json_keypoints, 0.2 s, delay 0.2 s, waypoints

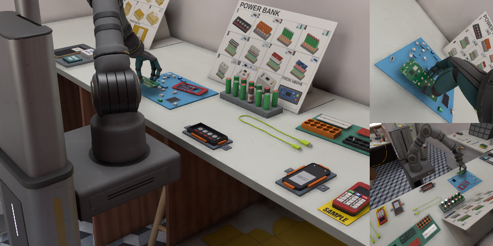R 399 369 51, 0 0 -100, 100 -2 0, 33, tips 12 16 104, 18 60 106, 3 63 105. Base. Camera -480 -923 640, 56 70 -44, 78 -63 0
{"arm": {"points": [399.4, 368.8, 171.5, 372.6, 369.6, 51.5, 425.5, 368.8, 51.4], "thumb": [12.5, 16.1, 104.4], "index": [17.7, 60.4, 105.6], "middle": [3.1, 62.7, 105.5]}, "base": [0.0, 0.0, 0.000]}

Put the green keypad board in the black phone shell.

{"arm": {"points": [407.2, 328.1, 194.9, 388.2, 330.3, 75.0, 425.8, 326.5, 74.9], "thumb": [13.7, 26.8, 102.4], "index": [17.2, 53.5, 104.3], "middle": [3.3, 58.6, 104.6]}, "base": [0.2, -0.4, 0.000]}
